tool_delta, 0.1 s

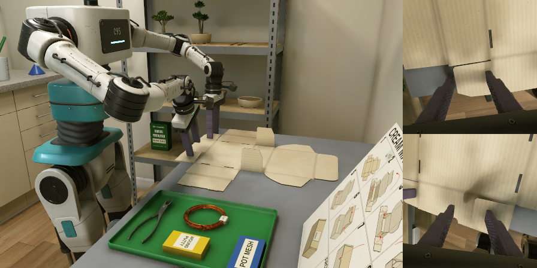R -32 420 1113, 14 91 39, -32 41 -85, 60. L 44 440 1311, -2 100 -6, -35 -6 -93, 61. Base. Camera 454, 0 32 95, 100 1 0

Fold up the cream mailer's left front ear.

R501501507502500500501 L501512500499500500499 B500500500
